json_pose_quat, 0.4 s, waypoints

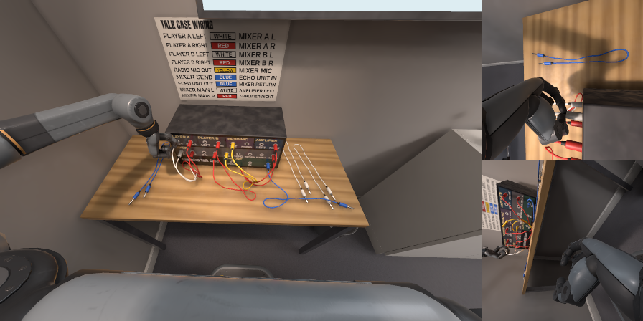R 84 -146 737, 21 96 20, 87 -9 -48, 13, tips 17 26 108, 26 67 109, 6 44 75, -13 41 67. L 545 283 960, 37 -57 -74, 47 -57 67, 0, tips 16 -34 107, 24 -49 108, 6 -44 64, -13 -42 57. Base. Head 2 52. Camera 118 2 1442, 62 2 -79, 3 -100 0
{"right": {"position": [0.084, -0.146, 0.737], "rotation": [0.622, -0.579, -0.259, -0.460], "gripper": 0.013, "thumb": [0.017, 0.026, 0.108], "index": [0.026, 0.067, 0.109], "middle": [0.006, 0.044, 0.075], "ring": [-0.013, 0.041, 0.067]}, "left": {"position": [0.545, 0.283, 0.960], "rotation": [0.352, 0.881, 0.303, 0.090], "gripper": 0.000, "thumb": [0.016, -0.034, 0.107], "index": [0.024, -0.049, 0.108], "middle": [0.006, -0.044, 0.064], "ring": [-0.013, -0.042, 0.057]}, "base": [0.000, 0.000, 0.000], "head": [0.034, 0.909]}

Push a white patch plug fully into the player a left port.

{"right": {"position": [0.087, -0.146, 0.737], "rotation": [0.622, -0.580, -0.257, -0.458], "thumb": [0.018, 0.025, 0.108], "ring": [-0.013, 0.041, 0.066]}, "left": {"position": [0.540, 0.283, 0.960], "rotation": [0.354, 0.880, 0.301, 0.095], "gripper": 0.006, "thumb": [0.017, -0.028, 0.108], "index": [0.026, -0.064, 0.109], "middle": [0.006, -0.043, 0.071], "ring": [-0.013, -0.040, 0.063]}, "base": [0.001, 0.000, -0.003], "head": [0.032, 0.909]}
